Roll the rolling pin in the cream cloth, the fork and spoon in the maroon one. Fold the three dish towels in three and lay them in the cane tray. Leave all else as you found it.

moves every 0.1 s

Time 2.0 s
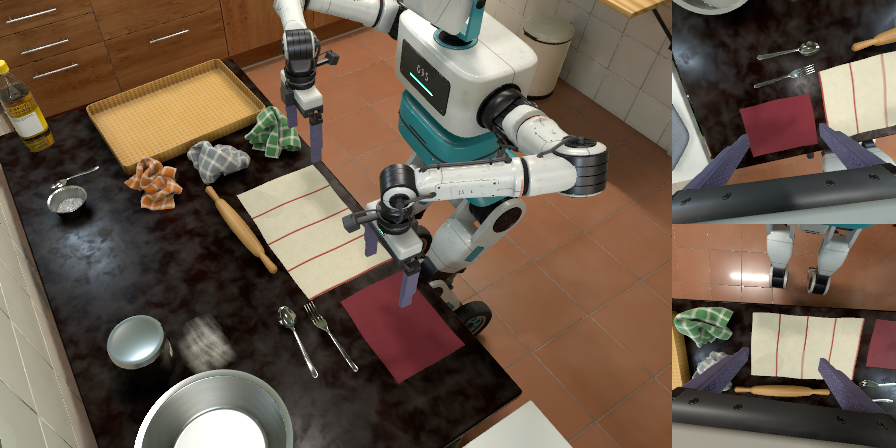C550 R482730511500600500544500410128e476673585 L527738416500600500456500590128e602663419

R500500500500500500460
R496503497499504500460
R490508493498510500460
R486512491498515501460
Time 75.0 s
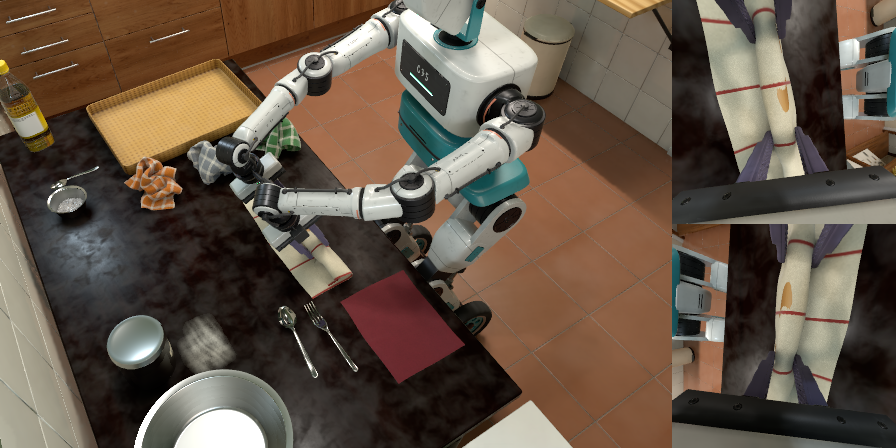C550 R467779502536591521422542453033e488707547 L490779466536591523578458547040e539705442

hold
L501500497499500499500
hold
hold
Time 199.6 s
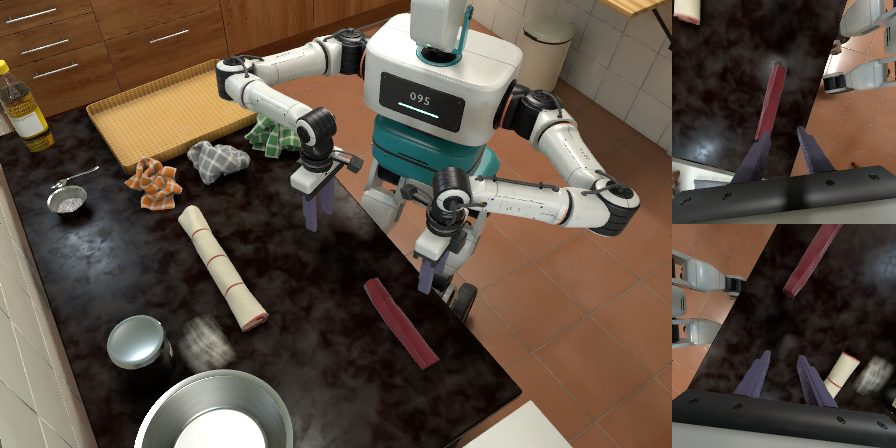C550 R492742458500600499443499418050e445689517 L550742417500600498557502582050e624690420

R484498523501494500500 L515497527
R495500508501498500500 L505500509501498499500
hold
hold
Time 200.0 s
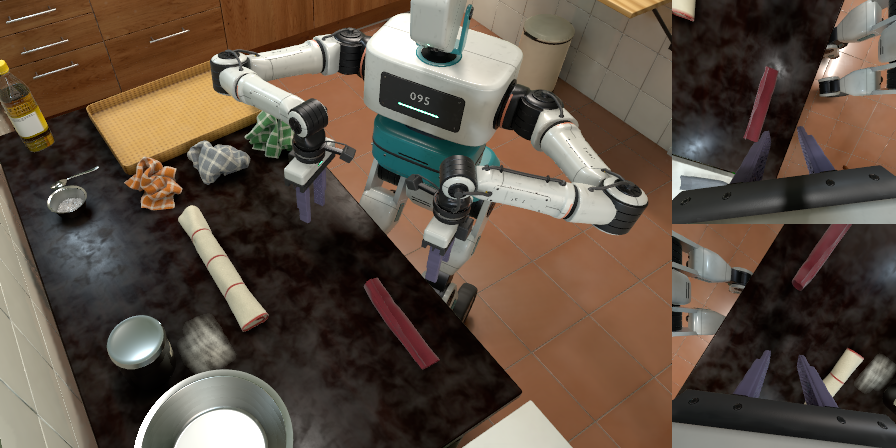C550 R488741464500600499448499414050e442689523 L554742424500600499552501586050e628689421

hold
B495500503
B487500510
B477500517
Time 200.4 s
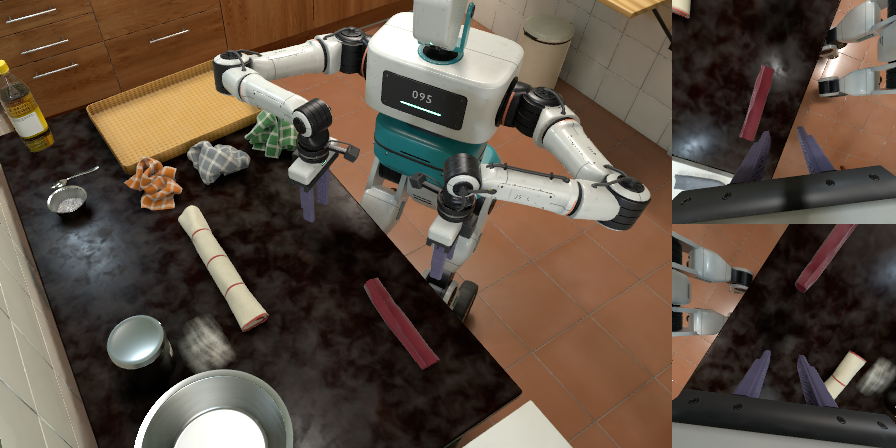C550 R491742466500600500450500413050e443689523 L558742427501600499550500586050e630689424

B468499523
B460499529
B453499535
R501499500 L501499500 B447498539
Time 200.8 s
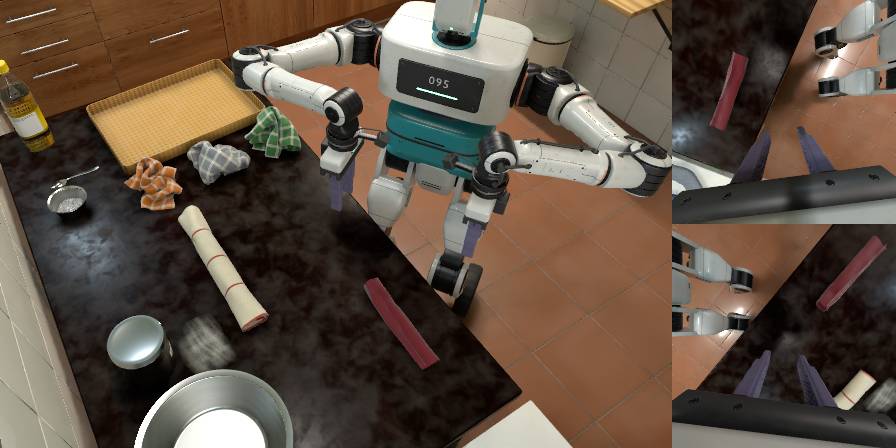C550 R507742475500600500458500409050e454689527 L578742443501600499542500591050e648689444

B442497543
R500500500 B437497546
B434497549
L501500501 B433497550
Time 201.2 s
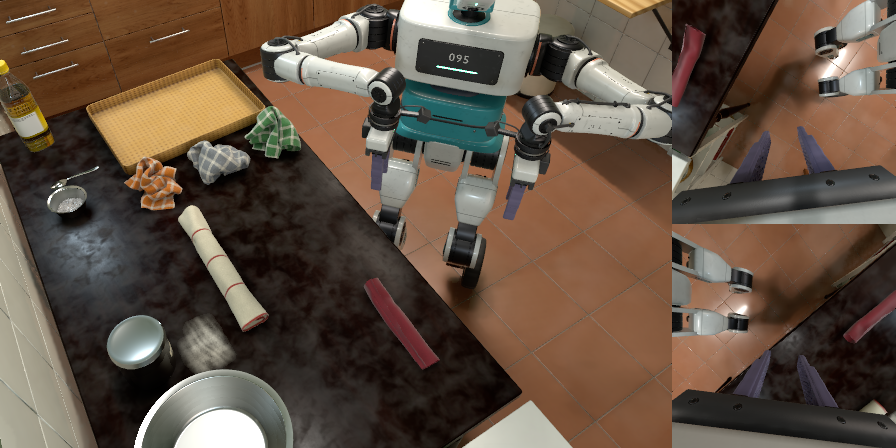C550 R530742492500600500472500404050e469689535 L605742470501600499528501596050e673689481

B432497550
B433497550
B435497548
B439497546
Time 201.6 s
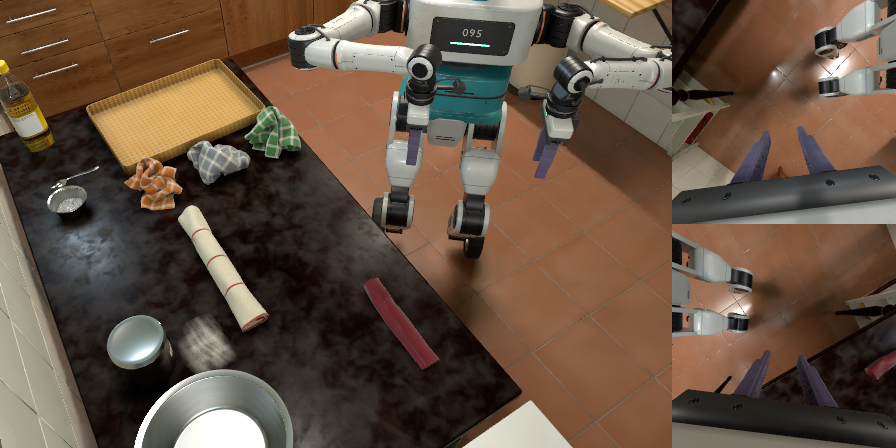C550 R551741513500600500487500401050e484689547 L628742503501600499513501599050e694689524

B443498542
B449498538
B455498533
L499500499 B463499528
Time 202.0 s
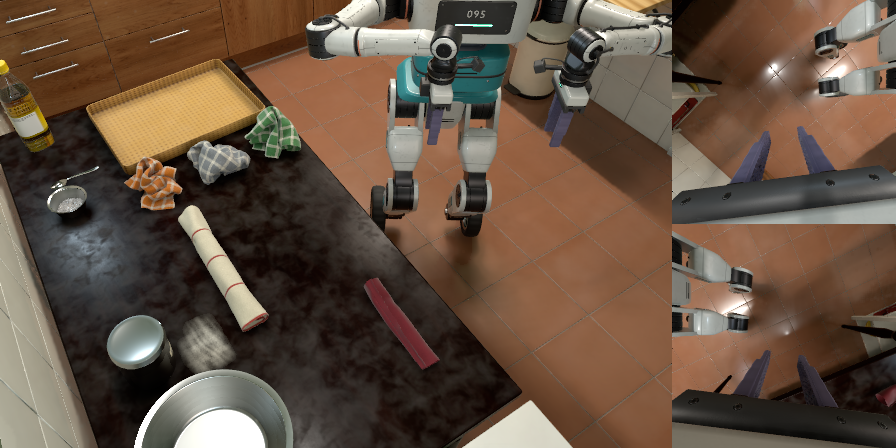C550 R564741531500600499498499400050e495689557 L642741529501600499502501600050e706689560

R499500499 B471500522
B480500515
R499501499 L499501499 B489500508
B497500501
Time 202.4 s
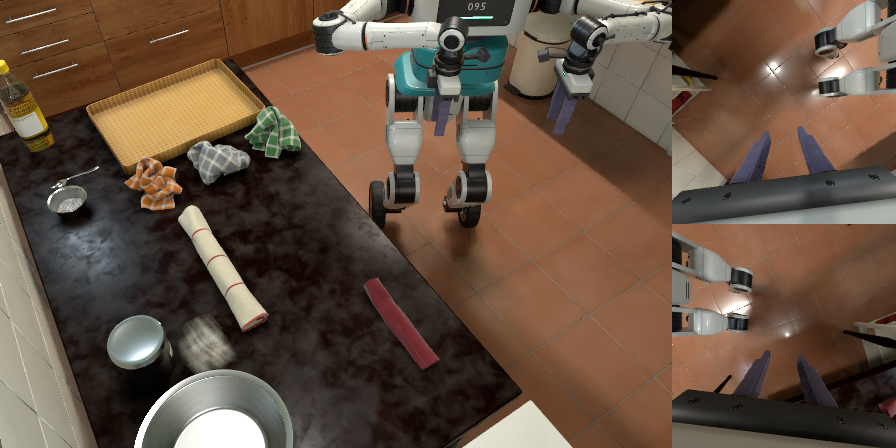C550 R568741537500600499502499400050e499689562 L646741539501600499498501600050e709689575

B500500493
R500500500 L500500499 B501500484
B500500475
B500500466
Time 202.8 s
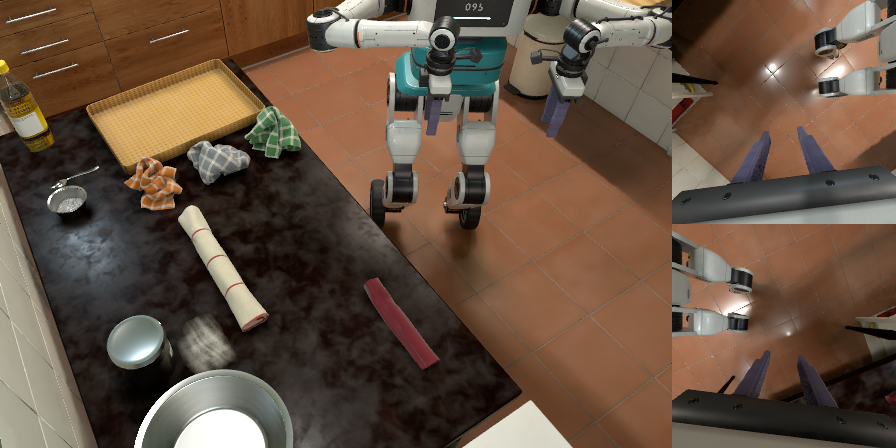C550 R563741538500600500497500400050e495689566 L641742536501600499503501600050e706689570

R499500500 B499500458
L499500500 B499500451
L499500500 B500500445
B500500438
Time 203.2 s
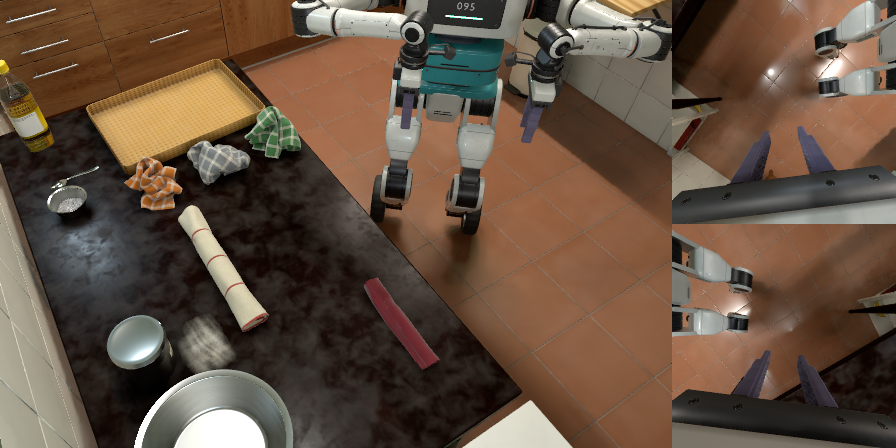C550 R546741545500600499480500402050e485689582 L622741530501600499520500598050e694689554

B500500433
R499500501 B500500428
B500500425
L499500500 B500500422
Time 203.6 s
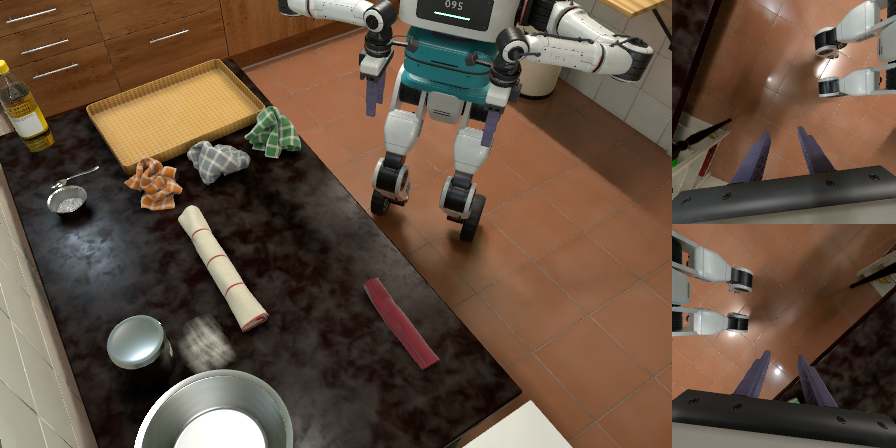C550 R525741559500600499459500409050e474689608 L596742527501600499541500591050e673689535

B500500420
B500500419
B500500420
B500500421
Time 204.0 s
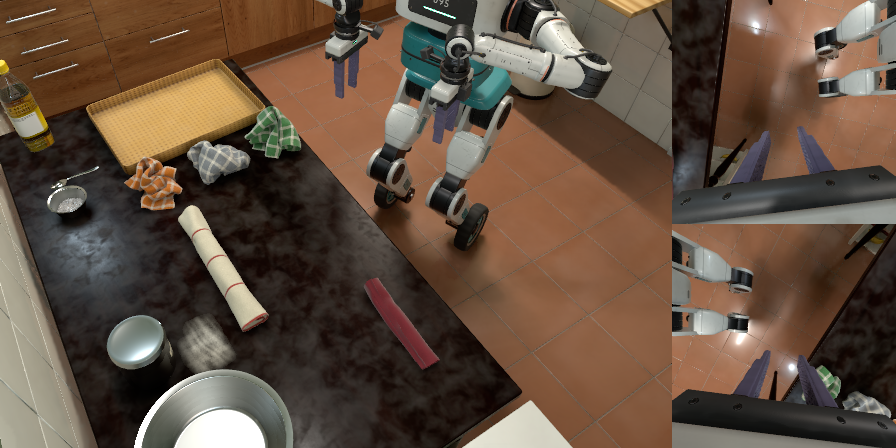C550 R507741579500600499438500422050e469689639 L568742531501600499562500578050e643689520

B500500423
B500500427
B500500431
B500500436
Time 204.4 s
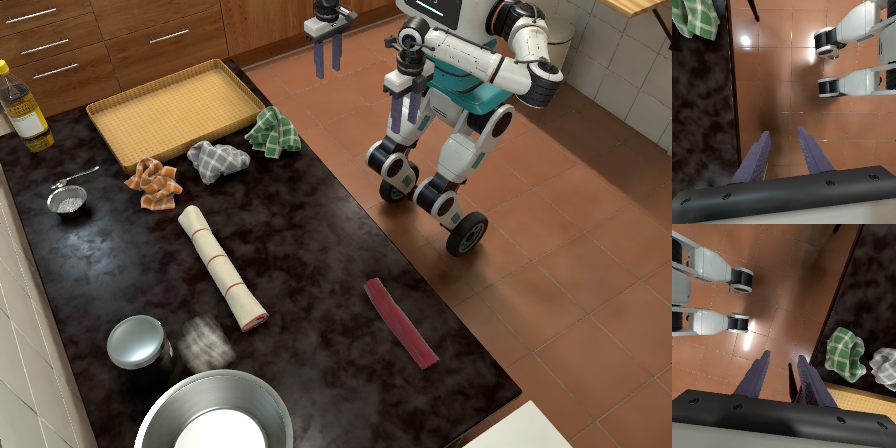C550 R495741600500600499422500437050e472689668 L544742540500600499578500563050e614689512

B500500442
B500500448
L501500499 B500500455
R500500499 B500500463
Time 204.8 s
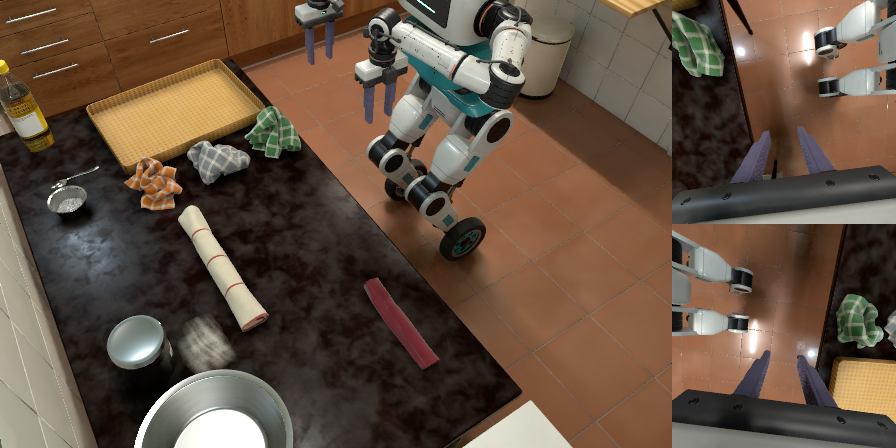C550 R490741616500600499413500450050e477689688 L529742549500600499587500550050e593689511

B500500471
B500500480
B500500489
R501500499 L501500499 B502500497
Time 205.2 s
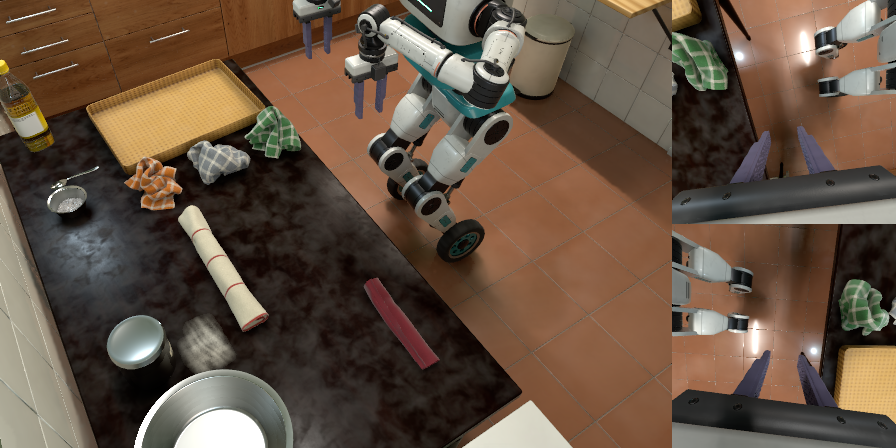C550 R489742622500600499411500455050e481689695 L524742552500600499589500545050e584689511

B509500502
B519500506
B531500510
B542500514
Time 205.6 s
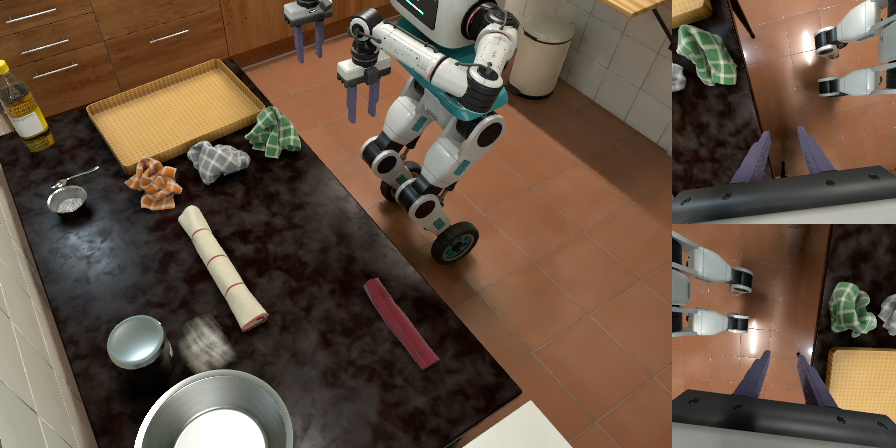C550 R481741615500600499412499453050e473689689 L517741546500600499588501547050e580689507

B551501516
B557501518
B561501519
B564501521
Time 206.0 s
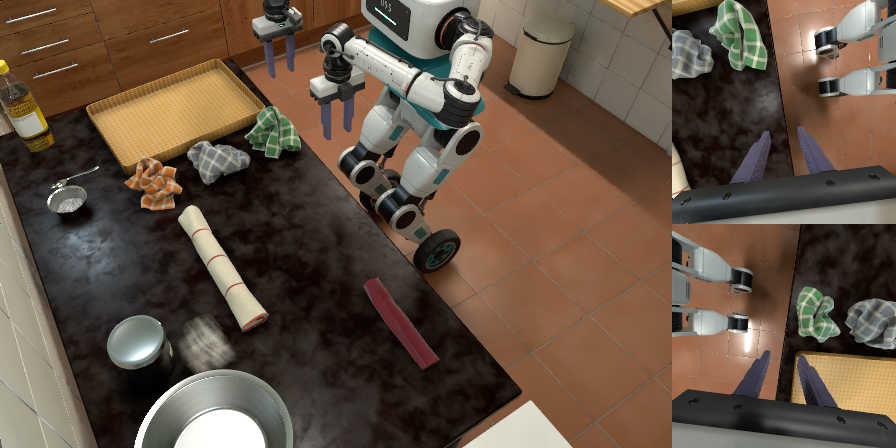C550 R460741596500600500415500448050e449689671 L500741529500600499585501552050e566689495

B565502521
B563502520
B559501519
B553500517
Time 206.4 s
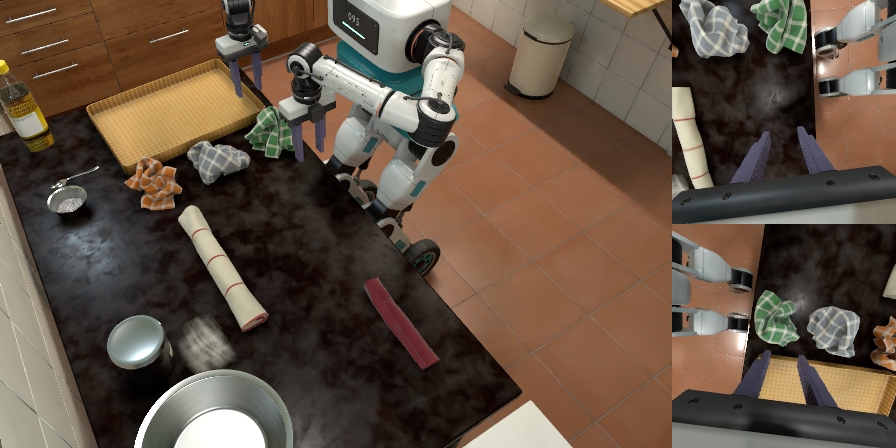C550 R439742574500600500418500443050e423689648 L483742510500600499582500557050e551689480

B546500515
B537501512
B526501508
B514500504
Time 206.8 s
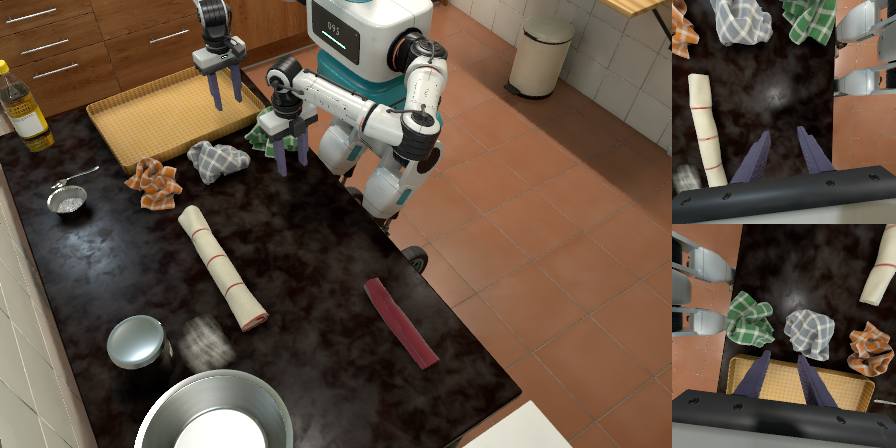C550 R428742562500600500420500440050e408689634 L474742500500600499580500560050e542689470

L501499501500500500500
hold
hold
hold
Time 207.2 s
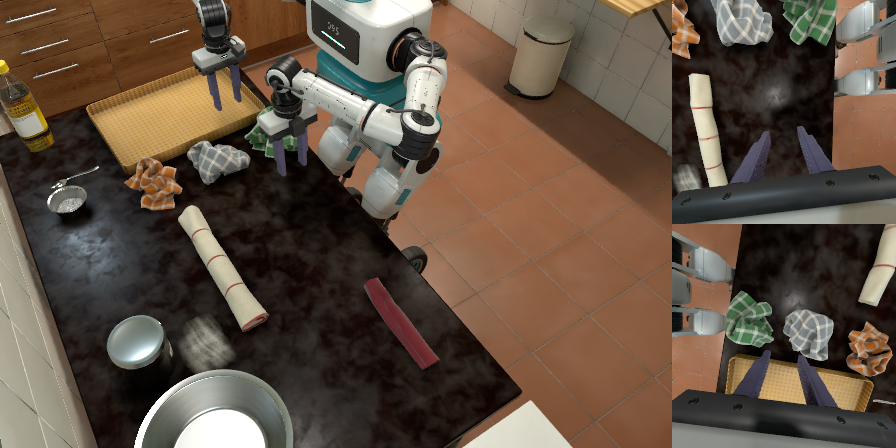C550 R428741562500600500420500440050e407689633 L475742500500600499580500560050e541689470

hold
hold
hold
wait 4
R496498510500501500500 L493501515500507500508
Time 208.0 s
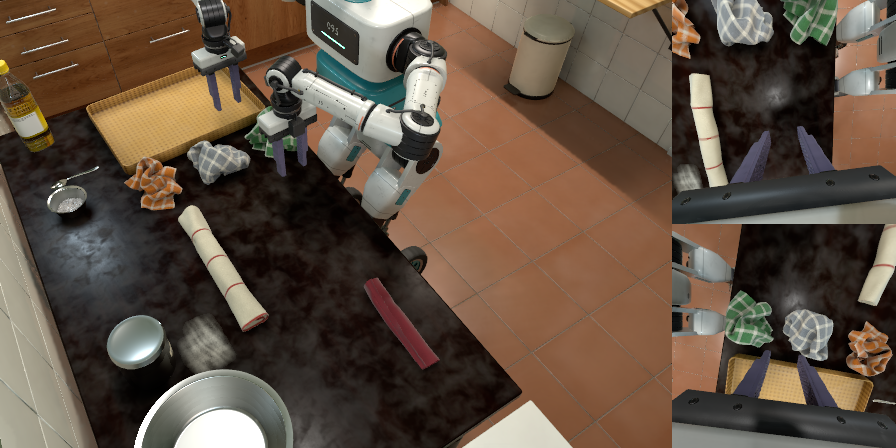C550 R428741563500600500420500440050e407689633 L474742500500600499581500559050e541689470

R492497519500502500500 L487503530500514500500
R490497524500503500500 L484506536500517500500
R491497523500503500500 L485508534500517500500
R492496523500503500500 L486510533501517500500
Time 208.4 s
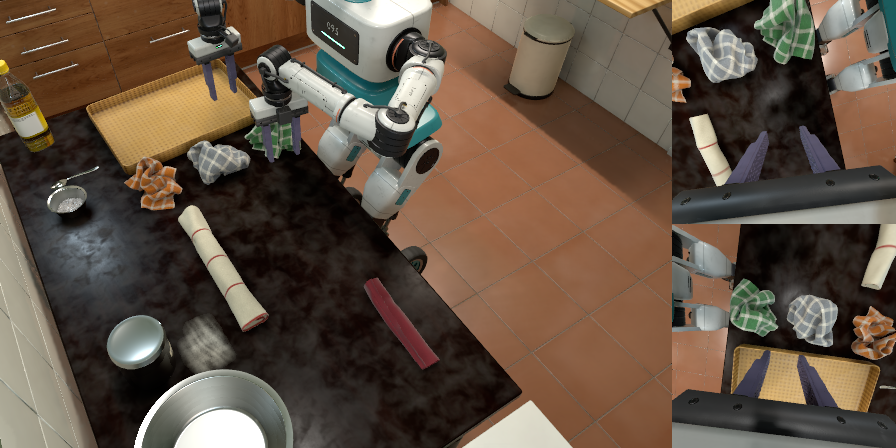C550 R424740573500600499417499444050e406689643 L468744516500600499593500537058e529690473

R492497524501503500500 L486512534501517500500
R491498524501503500500 L486513534500516500500e474502511
R491499524500503500500 L485514533500516500500
R491499525500502500500 L486515533501515500500
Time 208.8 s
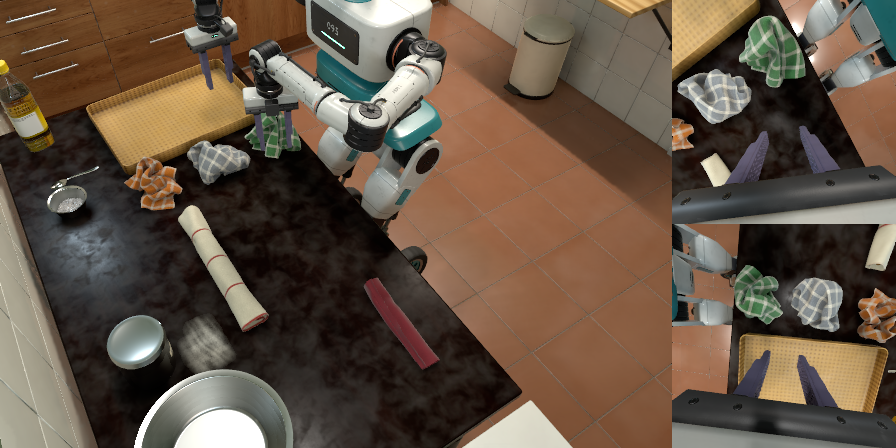C550 R420739584500600499415499447050e407690654 L462750531501600499599499512058e517691479

R491500525 L486518533501514501500
R492500524501501499500 L486521532500513501500
R492500525 L487525532500512500500
R492500526500500500500 L487529532501511500500
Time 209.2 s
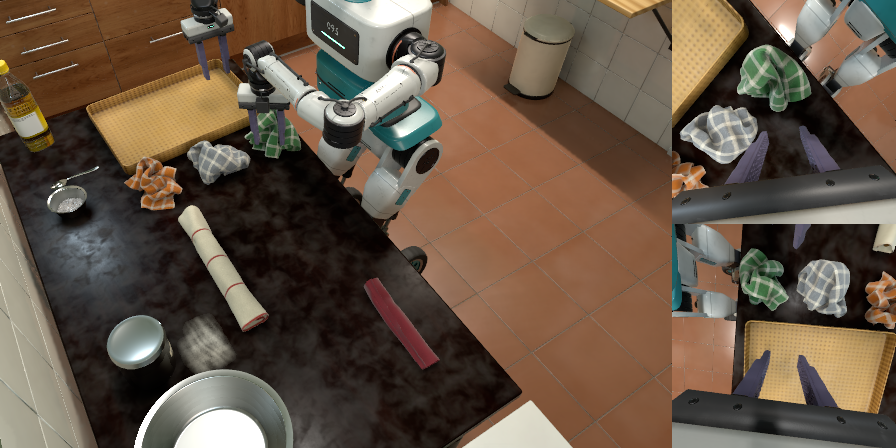C550 R417739593500600500414500448050e410691665 L456759543501600499600499495058e505696487

R493500525 L488529530501510501500
R496500515 L493518518500507501500
L498506506
hold
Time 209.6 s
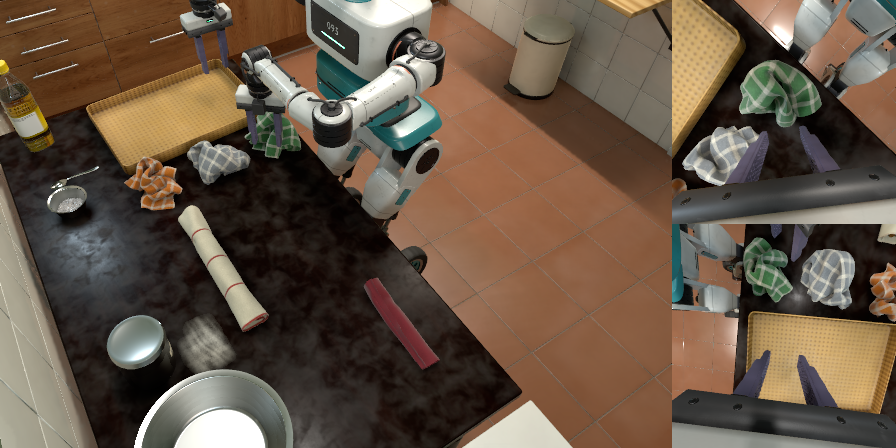C550 R415739600500600499415500448050e412693673 L453767552500600500599500485058e499701493

hold
hold
hold
R500500500
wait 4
L500507500
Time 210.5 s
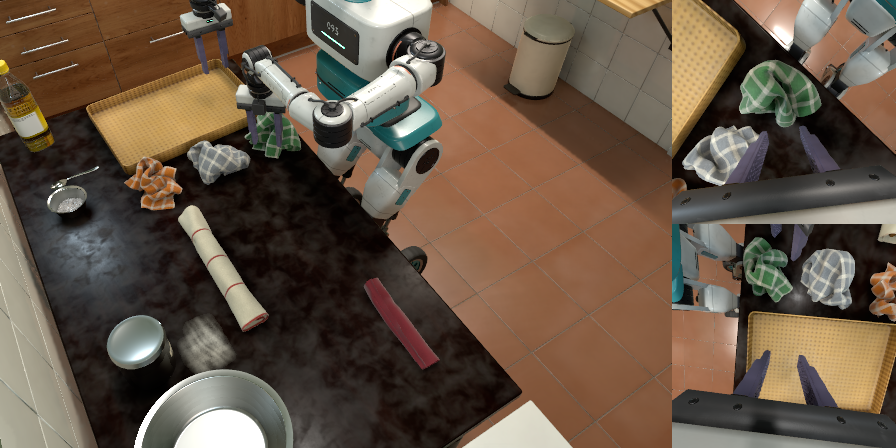C550 R415739600500600500415500448050e412692672 L453767552500600500599500485058e499701492

L499514501e500503500
L499517501
L500517501
L500517501
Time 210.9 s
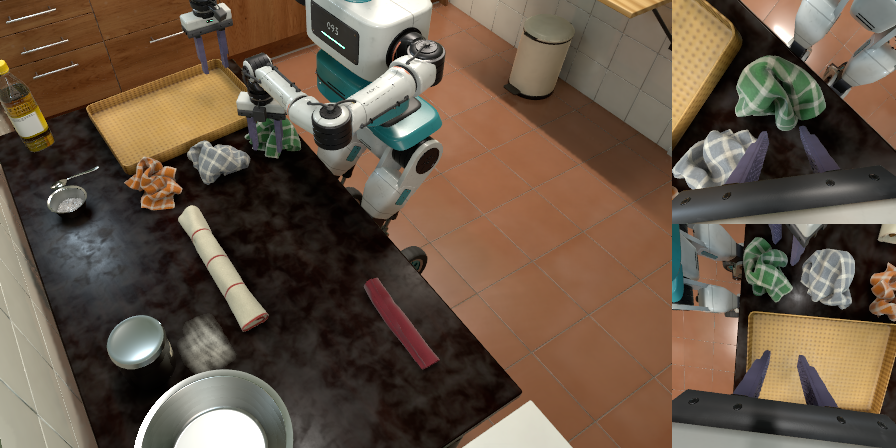C550 R415739600500600500415500448050e412692672 L453774552500600500599500485058e499703493

L500517501
L500517501
L500516502
L499510501
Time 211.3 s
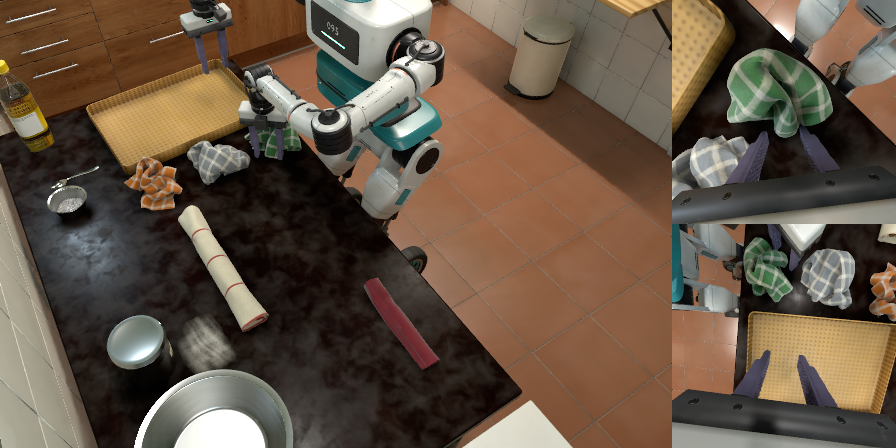C550 R415739600500600500415500448050e412692672 L453780552500600500599500485058e499707493

hold
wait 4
L500500500500500500460
L500500500500500500460
L500500500500500500460
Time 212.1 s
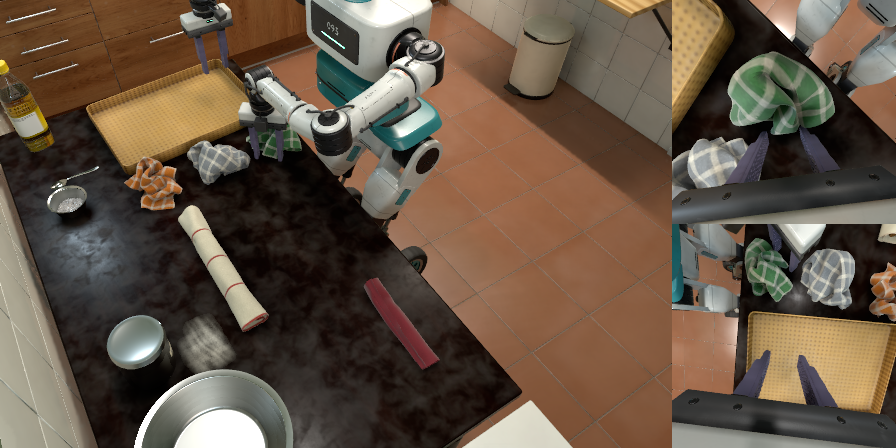C550 R415739600500600500415500448050e412692672 L453782553500600500599500485058e499708494

hold
L500500500500500500460
L500500500500500500490
L500500500500500500492
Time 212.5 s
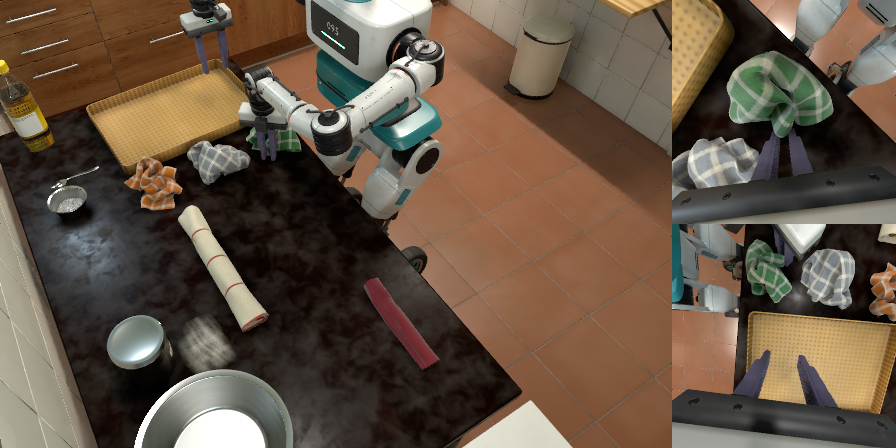C550 R415739600500600500415500448050e412692672 L453782553500600500599500485016e499708494

L500500500500500500492
L500500500500500500492
L500500500500500500490
L500500500500500500495
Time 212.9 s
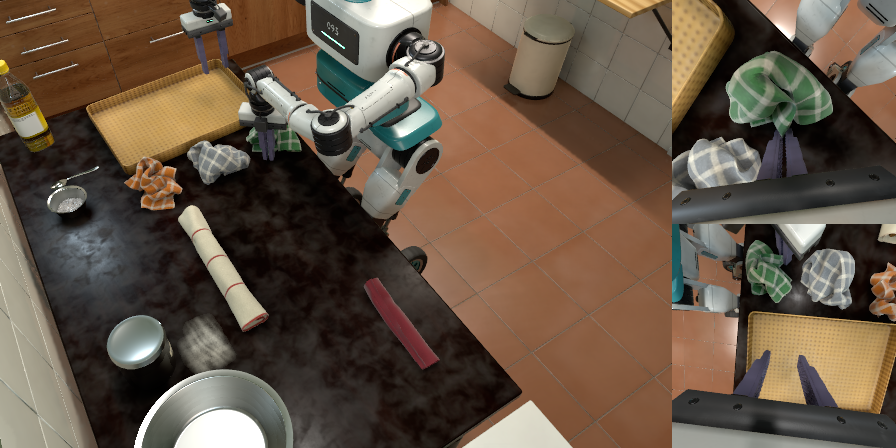C550 R415739600500600500415500448050e412692672 L453782553500600500599500485007e499708494

hold
hold
L500500500500500500494
hold
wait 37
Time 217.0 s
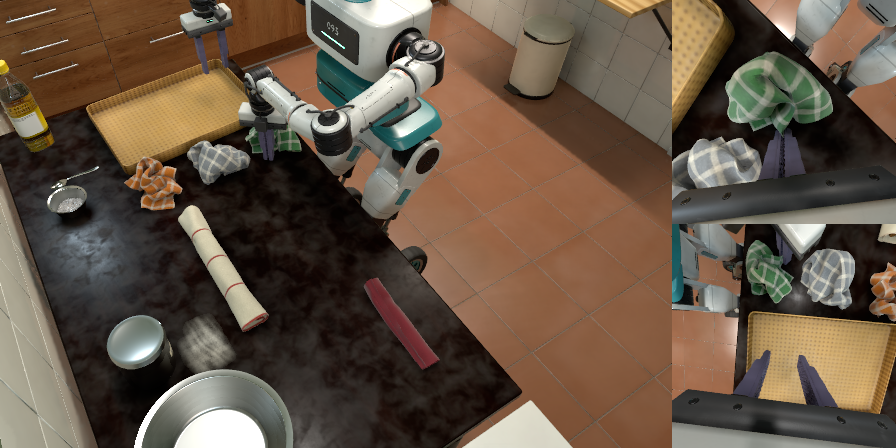C550 R415739600500600500415500448050e412692672 L453782553500600500599500485004e499708494

L502485496
L504470492
L504464490
L504465490
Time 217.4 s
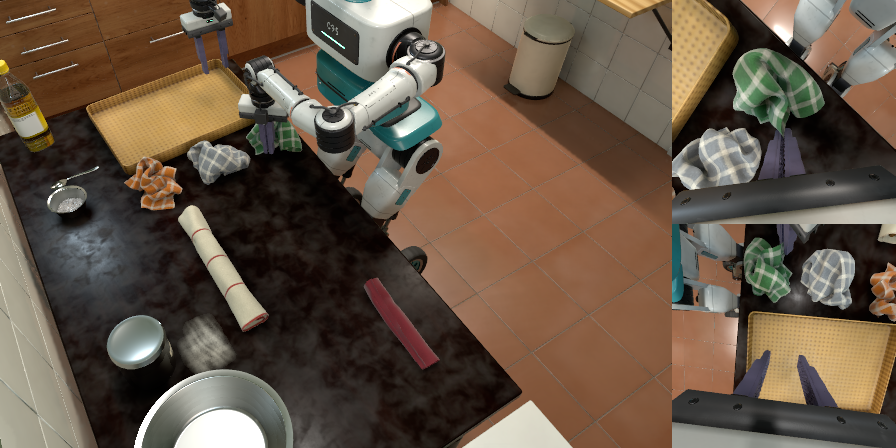C550 R415739600500600500415500448050e412692672 L454772550500600500599500485004e501703491

L503465490
L503465490
L503465489500498500500e508478494
Re500498499 L503465488500495500500
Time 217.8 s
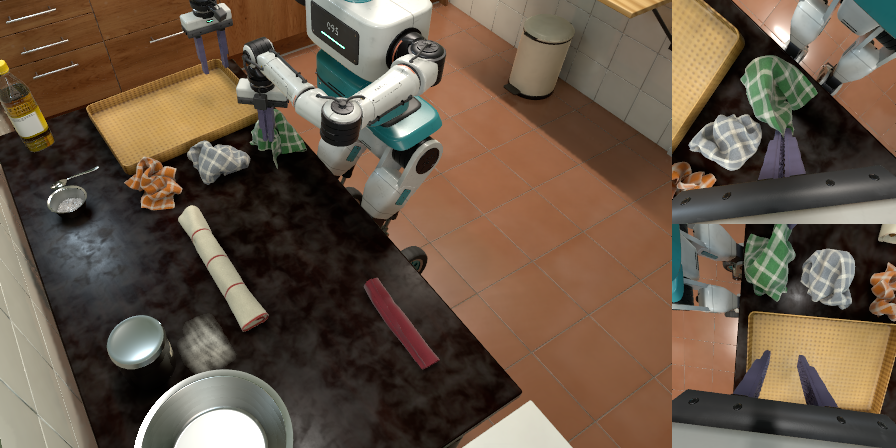C550 R415739600500600500415500448050e412693672 L456756545499600500599501486004e504694488

L502465488500494499500
L502466487500493499500
L502467487500493500500
L501466487500493500500
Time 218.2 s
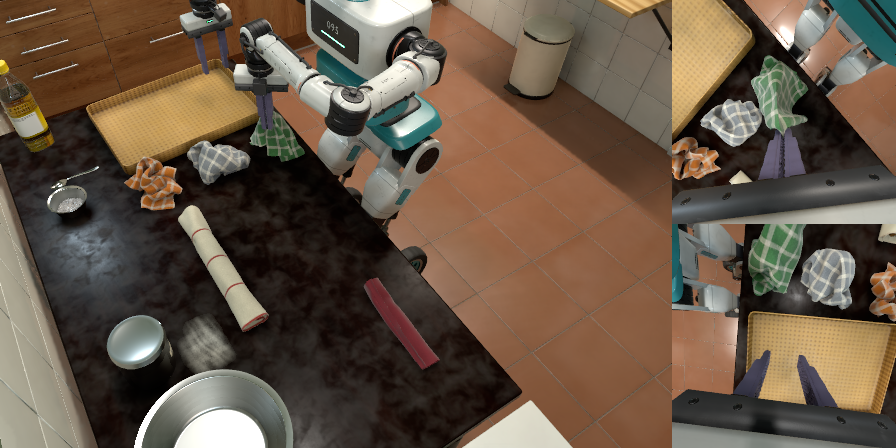C550 R415739600500600500415500448050e412692673 L457741540500600500600500496004e508686486

L501466487500493500500e510476499
L501466487500493500500e512472500
L501466487500493500500e511473502
L501466488500493499500e511473503
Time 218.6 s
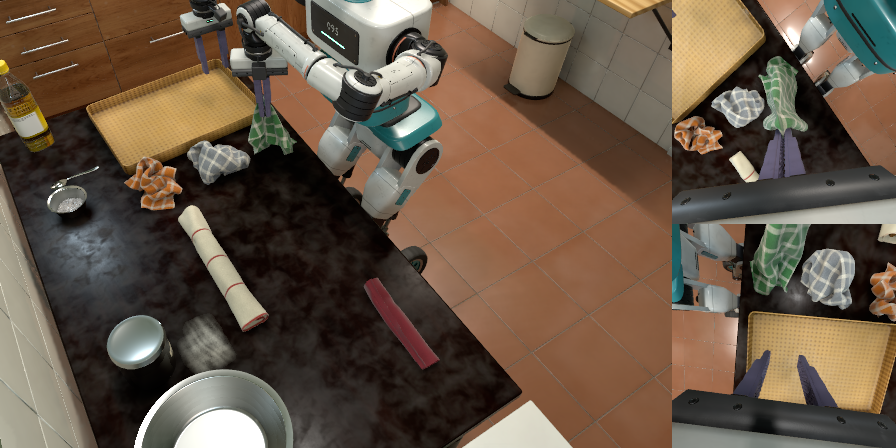C550 R415739600500600500415500448050e412693672 L457725534499600500600501507004e513675486

L502466489500494499500e511471505
L502465489500494500500e512470507
L501465490500494500500e512472508
L501465490500494500500e511473510
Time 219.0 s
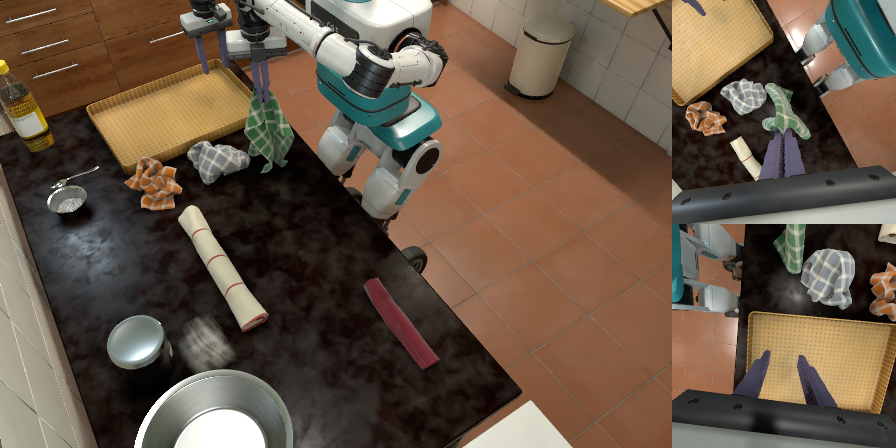C550 R415739600500600500415500448050e412692672 L458710529500600501599500516004e518662488

L501465491499494500500e510474512
L501465491499494500500e510474514
L501464491500494500500e509476515
L501467492500494500500e508478515
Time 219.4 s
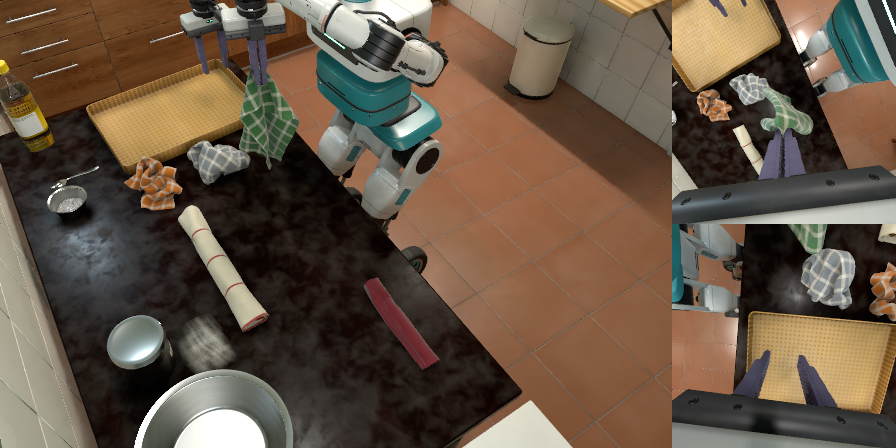C550 R415739600500600500415500448050e412693672 L458694525500600500597500525004e522651494

L501480496e505486510
Le502495504
L500500499
hold
